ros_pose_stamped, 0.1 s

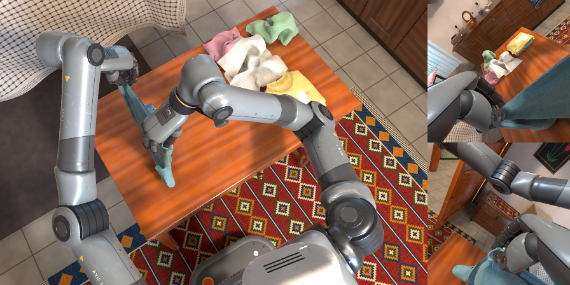R 463 32 1044, 0 8 -100, -1 100 8, 0, tips 16 46 120, 25 59 124, 6 58 124, -13 54 121. L 673 43 1046, 6 8 -99, -8 99 8, 0, tips 17 -43 121, 24 -57 124, 6 -56 123, -13 -52 121. Base. Camera 143 74 1834, 32 -17 -93, -50 -87 -1
right_pose: {position: {x: 0.4630, y: 0.0318, z: 1.0439}, orientation: {x: 0.005, y: -0.999, z: -0.043, w: 0.001}}
right_gripper: {position: 0.0000}
right_thumb: {thumb_x: 0.0162, thumb_y: 0.0457, thumb_z: 0.1204}
right_index: {index_x: 0.0246, index_y: 0.0585, index_z: 0.1238}
right_middle: {middle_x: 0.0056, middle_y: 0.0580, middle_z: 0.1235}
right_ring: {ring_x: -0.0132, ring_y: 0.0541, ring_z: 0.1211}
left_pose: {position: {x: 0.6726, y: 0.0433, z: 1.0461}, orientation: {x: -0.038, y: 0.998, z: 0.040, w: 0.033}}
left_gripper: {position: 0.0000}
left_thumb: {thumb_x: 0.0171, thumb_y: -0.0433, thumb_z: 0.1212}
left_index: {index_x: 0.0244, index_y: -0.0565, index_z: 0.1241}
left_middle: {middle_x: 0.0056, middle_y: -0.0560, middle_z: 0.1227}
left_ring: {ring_x: -0.0130, ring_y: -0.0523, ring_z: 0.1211}
base: {forward: 0.0000, left: 0.0000, turn_left: 0.000}

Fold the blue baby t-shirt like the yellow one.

right_pose: {position: {x: 0.4627, y: 0.0521, z: 1.0612}, orientation: {x: 0.005, y: -0.999, z: -0.045, w: -0.001}}
right_thumb: {thumb_x: 0.0204, thumb_y: 0.0685, thumb_z: 0.1083}
right_index: {index_x: 0.0236, index_y: 0.0417, index_z: 0.1167}
right_middle: {middle_x: 0.0056, middle_y: 0.0501, middle_z: 0.1203}
right_ring: {ring_x: -0.0133, ring_y: 0.0539, ring_z: 0.1211}
left_pose: {position: {x: 0.6727, y: 0.0608, z: 1.0630}, orientation: {x: -0.035, y: 0.998, z: 0.046, w: 0.037}}
left_thumb: {thumb_x: 0.0211, thumb_y: -0.0679, thumb_z: 0.1082}
left_index: {index_x: 0.0234, index_y: -0.0396, index_z: 0.1168}
left_middle: {middle_x: 0.0056, middle_y: -0.0494, middle_z: 0.1197}
left_ring: {ring_x: -0.0132, ring_y: -0.0527, ring_z: 0.1211}
